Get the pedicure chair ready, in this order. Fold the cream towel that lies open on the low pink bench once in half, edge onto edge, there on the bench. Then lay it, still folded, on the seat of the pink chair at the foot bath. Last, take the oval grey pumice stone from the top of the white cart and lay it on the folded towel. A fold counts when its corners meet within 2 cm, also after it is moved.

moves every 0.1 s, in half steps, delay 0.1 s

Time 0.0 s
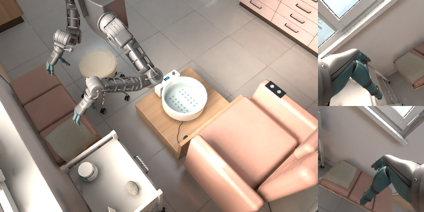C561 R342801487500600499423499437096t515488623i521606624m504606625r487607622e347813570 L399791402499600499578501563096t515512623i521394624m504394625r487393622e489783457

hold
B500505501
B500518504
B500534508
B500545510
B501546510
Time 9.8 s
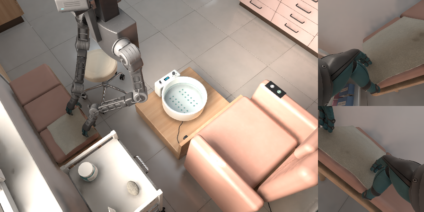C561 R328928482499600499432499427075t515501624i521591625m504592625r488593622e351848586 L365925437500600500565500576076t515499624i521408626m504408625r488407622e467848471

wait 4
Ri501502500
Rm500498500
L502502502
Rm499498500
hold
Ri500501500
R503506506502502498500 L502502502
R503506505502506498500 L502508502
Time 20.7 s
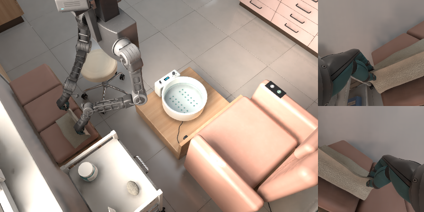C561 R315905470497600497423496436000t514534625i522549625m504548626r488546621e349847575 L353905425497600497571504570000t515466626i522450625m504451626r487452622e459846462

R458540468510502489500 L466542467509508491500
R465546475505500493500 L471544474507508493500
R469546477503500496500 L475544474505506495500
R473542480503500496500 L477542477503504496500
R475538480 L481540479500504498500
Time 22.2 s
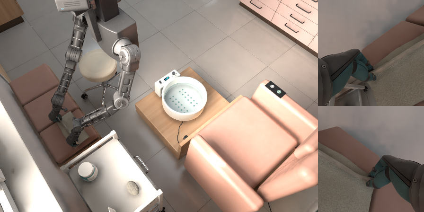C561 R301924457507600505423509437000t514534625i522549625m504548626r488546621e343837550 L340924413506600506577491563000t515466626i522450625m504451626r487453622e435841455

R496502501497500504500t501490500i500522503m499525502r498527504 L501502496496500501500t500510499i500478503m499476502r498474503
R496502501495500505500t501471500i501540502m500540500r497541501 L499502496495500503500t500529499i501462501m500461500r499460501
R496504499495500505500t500466499i500536499r500535498 L498502498497500506500t500534499i500461499m500468499r500466498
R498502498495500503500t500477499i499524498m501517498r502520497 L498502500497500506500i498476497r502481497
R499500496495500503500i499514496m500509498r502508498 L496502497495500505500t500510499i498490498m501491499r502492498
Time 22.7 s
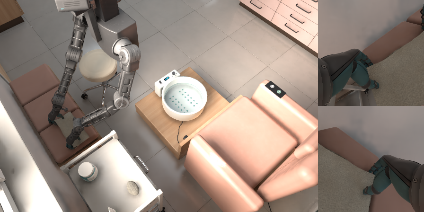C561 R299924457504600502422504437068t515504625i521587627m504587626r486590622e344838550 L339924412503600503578495563069t515496625i522411626m504413626r486411623e436841456

R496500497497500506500i500505498 L496502497495500505500i499497499
R496502497497500506500 L496502499495500505500
R497502495495500505500 L496500497495500505500
R497500495495500505500 L496498497
R496496497497500504500 L496496497497500504500
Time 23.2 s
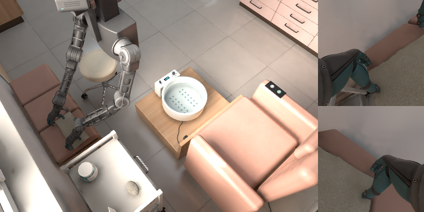C561 R298924456499600498422498437076t515501625i521592625m504592625r487593622e344838550 L338924412499600499578501563077t515499625i521408625m504408626r488408622e437842457

R496488497 L496488497
R498480500498500502500 L498482498498500502500
R502470500 L500470500
R507462505498500502500 L505462505498500502500
R516448512497500504500 L514448512497500504500
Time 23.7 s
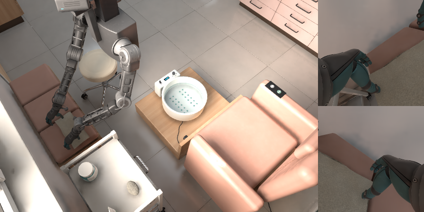C561 R298919455497600497422496437076t515501625i521592625m504592625r487593622e344839553 L337919411497600498578504563077t515499625i521408625m504408626r488408622e439842457

R527440522495500505500e500520561 L527440522497498506500e562510503
R546446535495500505500 L545444537495492505500e574514517
R560458547495498505500 L558458549493488505500
R571472558495498505500 L569474558495482505500
R572484561495498505500 L573486559495480505500
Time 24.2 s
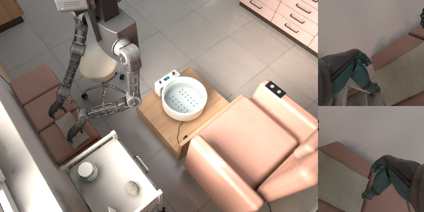C561 R308905464492599493423489437076t515501625i521592625m504592625r487593621e346845570 L348905419492599493573511568077t515499625i521408625m504408626r488408622e455846460

R558492547497498504500 L558492547497484504500
R537496527 L536494529498490502500
R515498510 L513496510
L502498502500498500500
hold
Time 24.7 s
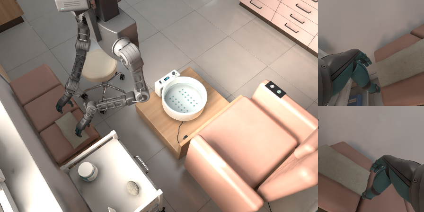C561 R319904473490599491424486436076t515501625i521592625m504592625r487593621e352848584 L359904428491599490565514575077t515499625i521408625m504408626r488408622e468848472

R500500500500500500500
L500502500
hold
R500500498
R502500498
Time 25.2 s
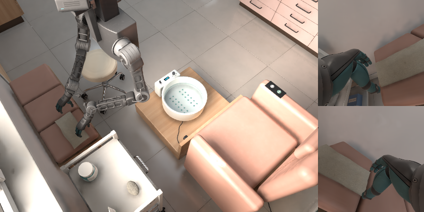C561 R319904472490599491424486436076t515501625i521592625m504592625r487593621e352848583 L359904428491599490565514575077t515499625i521408625m504408626r488408622e468848472

hold
hold
hold
R496518497502500498500 L494518499502500498500
R495540495505500495500 L486540498505502495500
R489566492510500489500e490498468 L476566497510502489500
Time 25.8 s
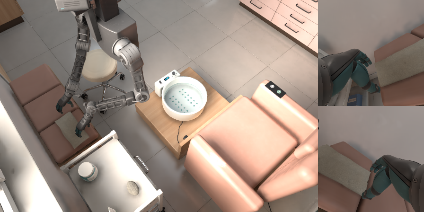C561 R319905472490599491424487436076t515501625i521592625m504592625r487593621e352848583 L358905428491599491565513575077t515499625i521408625m504408626r488408622e467848472

R485584492512500488500e486494456 L468584496514502488500
R487578492510500489500 L473578494511502491500
R493560495505500493500 L484560498507502495500
R500542500503500496500 L498542502
R502528502 L502526502502500498500
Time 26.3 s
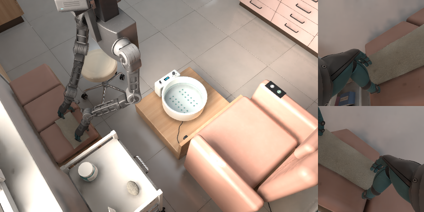C561 R316923470499600499423499436076t515501625i521592625m504592625r487593621e351847573 L352924428500600500567501574077t515499625i521408625m504408626r488408622e454849469

R500512502 L500514502
R502506502 L502506502
R514504512i500501500 L514504512m499500500
R527504524 L527504522
R540504534502502498500 L540506532
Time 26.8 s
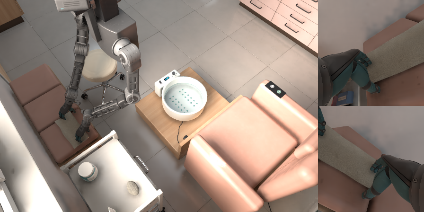C561 R318927471499600499423499436077t515501625i521593625m504593625r487593621e353848574 L353927429500600500567500574077t515499625i521407625m504407625r488408622e455849471

R547504539 L545504537500502498500e547502511
R547504541500502498500 L547504537500502500500m500501500
R545504539498502500500m500499501 L546504535500502502500i501501501
R539508536495502507500 L540508532493500507500
R532512531488500516500 L533512527486500512500
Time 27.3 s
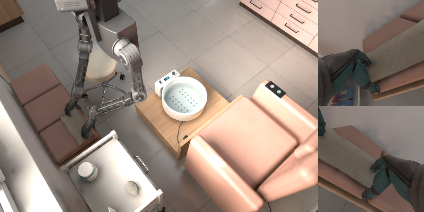C561 R328927480499600498422498437077t515501625i521593625m504594625r487593621e359850584 L363927437498600499568503573078t515499625i521407626m504407625r488408622e467849476

R525516524483500524500m500497500 L525516522479500519500m500502500
R522518519478500527500i500498500e533502525 L522518519475500523500i501502500e525500550
R520518515476500527500e528502516 L520520517472500524500e519498537
R516518512476500527500e523502509 L516520514474500525500e512498518
R516518512476500529500m500497500e516502498 L514520514474500525500i500502500e507498491
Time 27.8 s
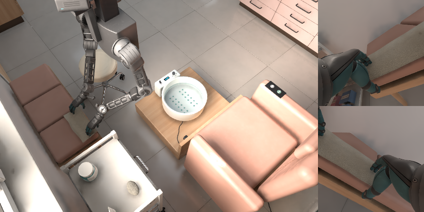C561 R333931484476595480426469440077t515501625i521593625m504593625r487593621e367850590 L368931440479595477565531570078t515499625i522407626m504407625r488408622e473849486

R516518512476500529500 L514520512472500524500i500503500e498498473
R515518510476500529500 L515520510472500526500m499503501e486500472
R513516510476500529500 L513520510472500526500
R511514508478498525500 L511516510477500523500i500504500m499503500
R509510505483498520500i500498501 L509512507483500518500
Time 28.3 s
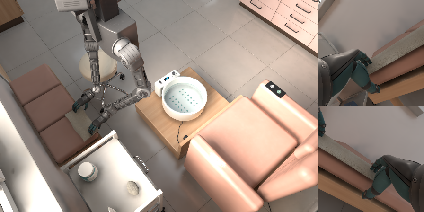C561 R335934486454581464437442449076t515501625i521593625m504592625r487593621e368851585 L370934442460581457555559559078t515499625i521406625m504407626r488407622e470849481

R506502503490500511500 L505502505490500511500i500504500
R504494503495500503500 L504496503
R502492502 L504492503
R500492502i500501500m500501500 L502492502
R500494500m500502500 Lm500499500
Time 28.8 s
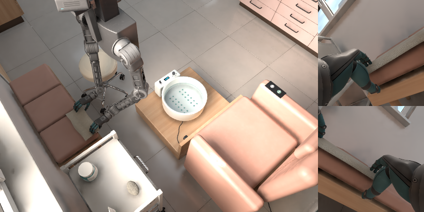C561 R335934486447573457443432454074t515501625i521591626m504590625r487593621e368851581 L371934443454573450550568554075t515499625i521410625m503409625r488408622e467850480

Li500498500
Lm501498500
L500498500
hold
L500500500
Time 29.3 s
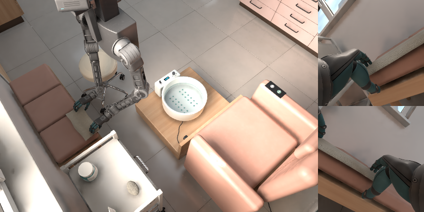C561 R336933486447573457443432454076t515501625i521592626m504592625r487593621e368851582 L371933443454573450550568554076t515499625i521408625m504408625r488408622e468850480

hold
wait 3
R493498495t500503500i500498500m500495500r500495500 L493496493t500496500i500506500m500505500r500504500
R485494490 L486494488
R482494485m500495500r500495500 L482494485t500496500i500506500m500505500r500504500
R486494488t500503500i500498500m500495500r500495500 L486496488t500496500i500506500m500505500r500504500
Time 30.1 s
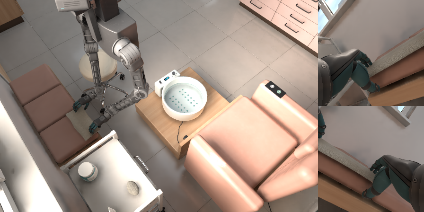C561 R334933485447573457443432454071t515503625i521590626m504588625r487589621e367851582 L369933441454573450550568554068t515496625i521414625m504412625r488411622e467850479

R493496495m500495500r500495500 L495496493t500496500i500506500m500505500r500504500
R500496500t500503500m500495500r500495500 L502496498t500496500i500505500m500505500r500505500
R504496503t500503500i500498500m500495500r500495500 L506496503t500496500i500505500m500505500r500505500
R506496503m500495500r500495500 L504496503t500496500i500505500m500505500r500505500
R504496503t500503500m500495500r500495500 L502494502t500496500i500505500m500505500r500505500
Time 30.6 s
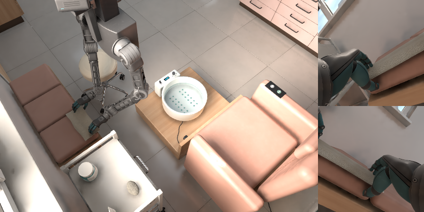C561 R333931484447573457443432454061t515508625i521587626m504579626r487580621e366851582 L368931440454573450550568554053t515490625i521423625m504420625r488419622e468850479

R503494505t500503500i500498500m500495500r500495500 L502494502t500496500i500504500m500505500r500505500
R503492505t500503500m500495500r500495500 L504492503t500496500i500504500m500505500r500505500
R504490503t500504500i500498500m500495500r500495500 L506490503t500495500i500504500m500505500r500505500
R504490503i500498500m500495500r500495500 L506490503t500495500i500504500m500505500r500505500
R504490503t500504500i500497500m500495500r500495500 L504490501t500495500i500504500m500505500r500506500
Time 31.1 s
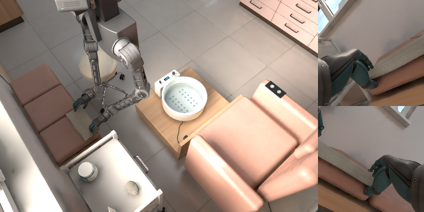C561 R334929485447573457443432454051t515512625i521585626m504571626r487572622e366850585 L369929441454573450550568554039t515483625i521430625m504428625r488427622e470849479

R504490503t500505500m500495500r500495500 L502490500t500495500i500504500m500505500r500506500
R504490503i500497500m500495500r500495500 L504490503t500495500i500504500m500505500r500506500
R504492503t500505500i500497500m500494500r500495500 L504492503t500495500i500504500m500505500r500506500
R504492503t500505500i500496500m500494500r500495500 L506494503t499495500i500504500m500505500r500506500
R504494503t500506500i500495500m500494500r500495500 L504494503t499495500i500504500m500505500r500506500
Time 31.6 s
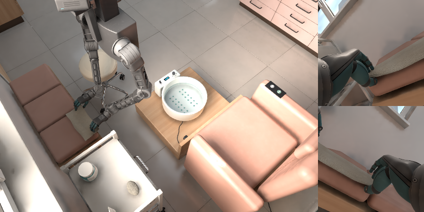C561 R335927486447573457443432454037t515519625i521580626m504563626r487564622e367850588 L370927441454573450550568554025t515476625i521436625m504436625r488436622e473849479

R504496503t500506500i500494500m500494500r500495500 L504494503t500494500i500504500m500505500r500506500
R504496503t500506500i500494500m500494500r500495500 L504496503t500494500i500504500m500505500r500506500
R504496503t500506499i500493499m500494499r500495500 L504496503t500494500i500504500m499505500r500506500
R501496504t500507499i500492499m500494499r500495500 L504496503t500494500i500505500m499505500r500506500
R501496504m500495500r500495500 L504496501t500494500i500505500m500506500r500506500
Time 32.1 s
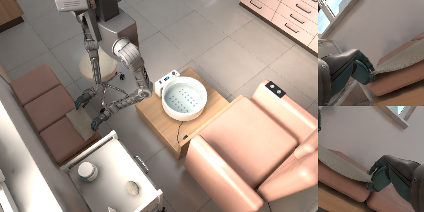C561 R335926486447573457443432454018t515528624i521570625m504553625r487556622e367850589 L371925442454573450550568554010t515468625i521442625m504444626r488446622e475848480

R504496503t500504500i500495500m500496500r500495500 L504496501t500494500i500505500m500506500r500506499
R504496503t500504500i500496500m500495500r500494500 L504496503t500493499i500506499m500507499r500506499
Rt500504500i500496500r500494500 L504496503t500493499i500507499m500507499
R502498502t500505500i500496500 Lt500496499i500508499
Rt500506500i500496500 Li499508498r500501500
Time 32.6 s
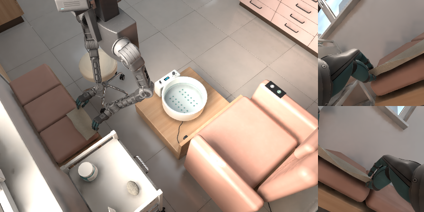C561 R336925487447573457443432454010t515531625i521563625m504550626r487548622e367850590 L372925442454573450550568554006t515467626i522445626m503449627r488452622e476848480

Rt500507500i500496500 L500500500t500490498i499504499m501505498
Rt500508499i500496500 Lt501483496i499506498m501506497
Rt500510499i500496500 Lt502478493i499509496m501507496
Rt500505499i500495500 Lt502476492i499512495m501508495
Ri500495500
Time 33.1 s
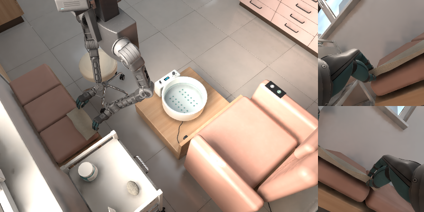C561 R336925487447573457443432454004t514535626i521556625m504552628r487547622e367850591 L372925443454573450550568554004t515467626i522446626m504449627r487452622e476848480

Ri500495500
Ri500494500
Ri500494499
Rt501507498
Rt501513496m500495497
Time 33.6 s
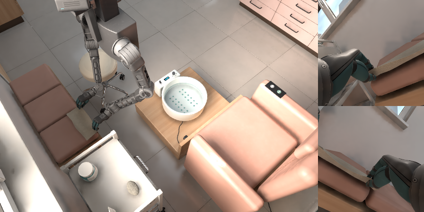C561 R336925487447573457443432454003t515533626i521552626m504550627r487547622e367850591 L372925442454573450550568554004t515467626i522446626m504449627r487452622e476848480

Rt502519495i499493497m501494497
R500496500t502523493i499490496m501493496 L500496500
R500490500 L500490500
R498478500 L498478498
R496468497502500498500 L496466497502500498500
R491452493507502493500m501492496 L491452493507500495500
R485438490510502489500 L486438488510500489500
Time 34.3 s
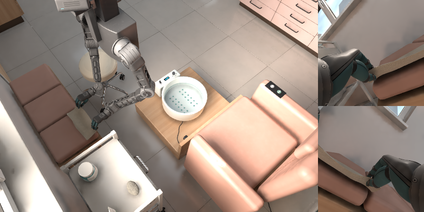C561 R336919486448574458442433453002t515535626i521553626m504550627r487547622e367850595 L371919442455575451550567555004t515467626i522446626m504449627r487452622e481847481

R480428485512500484500 L480426483514500486500
R473422480517500480500 L475420478519500482500
R471416476517500478500 L471416474521500481500
R469414473519500478500e484500496 L470412471521502481500e495500467
R474410472517498480500e472502484 L472410472519502482500e490498440
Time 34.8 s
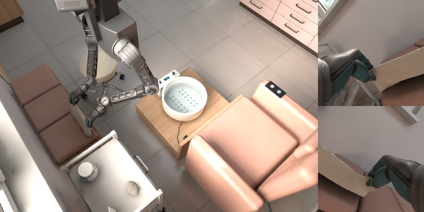C561 R331901483460586467433448447002t515534626i521553626m504550627r487547622e368849600 L367901438465586462558551563004t515467626i522447626m504449627r487452622e485846485

R476406472514498486500e469502477 L475408474514502486500e487496436
R481404475509498491500e474502470 L483404477509502491500
R485400476505498495500e476502466 L489398478505502495500i498511496
R489396474e477502460 L491396477
R488394472e478500455 L489394474500502498500
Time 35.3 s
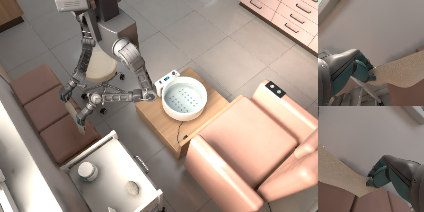C561 R325873476471593476429462441002t515534626i521552626m504550627r487547622e360849592 L361873431474593473564538567004t515467626i522447626m504450626r487452622e481844468

R488394472 L490392472
R488394472500498500500e470496441 L490392472500502500500
R488394472e444486438 L491394475
R486394472500498500500e435478434 L489392474
R484392471e431470430 L488392474500502500500
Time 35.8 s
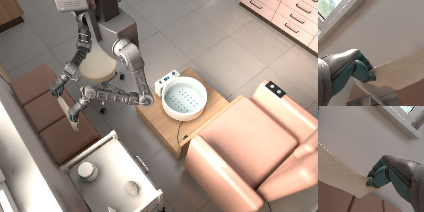C561 R323847469472593475429462440002t515534626i521552626m504550626r487547622e352848580 L359847425474593473565537566004t515467626i521447626m504450626r487452622e474843458

R488394472502498500500e423460429 L489392474
R488394472e421450428 L492392473
R486394474500498500500e425440429 L491392475502502500500
R486394472e427430433 L489392474
R488394472500498500500e422416437 L489392474500502500500m500508497
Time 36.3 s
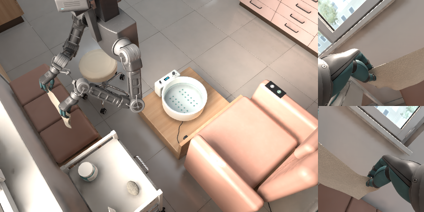C561 R319816461472593475431462439002t515534626i521552626m504550626r487547622e329832558 L357815418473593474566537565004t515467626i521447626m504450626r487452622e454837443

R488394472e432410440 L491392475
R486394474e437402447 L491394475
R488392472500498500500e444396452 L491394475500502500500
R486394474e451394459 L489394474
R488402474500498500500e458394468 L491400475500502500500
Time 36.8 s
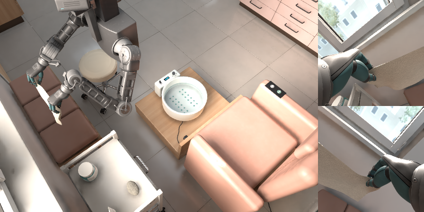C561 R316787453472593475432462437002t515534626i521552626m504550626r487547622e313806544 L354787411473593475567537564004t515468626i521447626m503451627r487452622e434823431

R489412478e469406477 L493412479
R492434485e484432482 L494434485
R495458489500498498500e491456491 L497456490
R499478494e495474495 L501478494
L500490498
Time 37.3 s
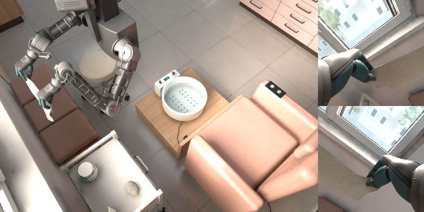C561 R314769449473593475432463436002t515534626i521552626m504550626r487547622e308789540 L353768407473593475568537564004t515468626i521447626m503451627r487452622e426811426

hold
hold
hold
R498498500 L500498500
R498486500e500488500 L500486500e502486498
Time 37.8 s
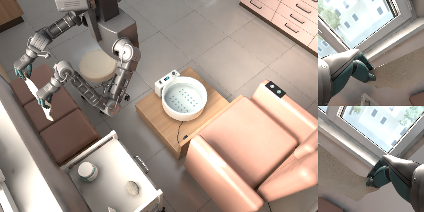C561 R314768449473593474432463436002t515534626i521552626m504550626r487547622e308789540 L353768407473593475567537564004t515468626i521447626m503451627r487452622e425811426

R500470500e500470500 L500470500e502468498
R500456500e500458500 L500456498e500456500
R500452500e500454500 L500452500e498454500
R500456500e500456500 L500456500e500456500
R500468500e499466504 L500468500e504466501
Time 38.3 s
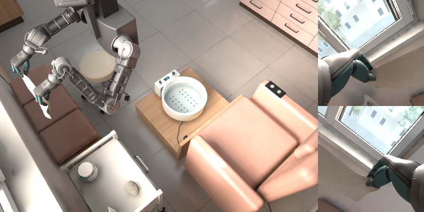C561 R314760449473593474432463436002t515534626i521552626m504550626r487547622e308781539 L353759407473593475567537564004t515468626i521447626m503451627r487452622e425803426

hold
hold
hold
hold
hold
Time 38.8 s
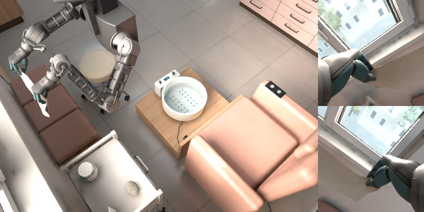C561 R314756449473593474432463436002t515534626i521552626m504550626r487547622e308776540 L353755407473593475567537564004t515468626i521447626m503451627r487452622e426799426

hold
B500500502
B500501506
B500503512
B500505517
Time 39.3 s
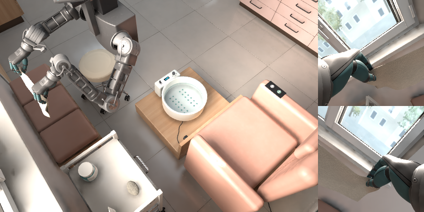C561 R315756448473593474433463436002t515534626i521552626m504550626r487547622e308776539 L354755406473593475567537564004t515468626i521447626m503451627r487452622e427799426

B501506522
B501508528
B501510533
B501512538
B501513542
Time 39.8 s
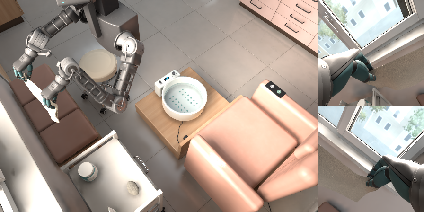C561 R328756434476593472440463429002t515534626i521552626m504549626r487547622e312776521 L371755396476593472560537571004t515467626i521447626m503451627r487452622e444799423

B503515547
B504517552
B504520556
B506522560
B508524564
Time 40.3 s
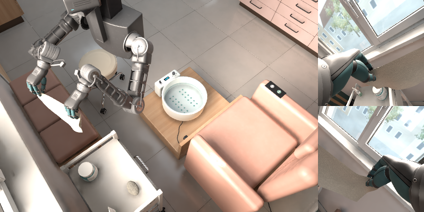C561 R355756410482593468454463419002t516534626i521552626m504549626r487547622e324776491 L404755381481593468546537581004t514467626i521447626m503450627r487452622e472799421

B510526568
B512528571
B515530574
B518531576
B520532579
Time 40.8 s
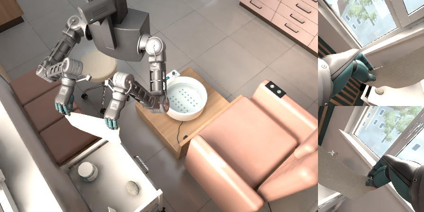C561 R399756382491593464477463410002t517534626i521552626m504549626r487547622e349776451 L454755367490593464523537590004t513467626i521447626m503450627r487452622e510799422

B523533581
B527532583
B530532585
B532531586
B535529587
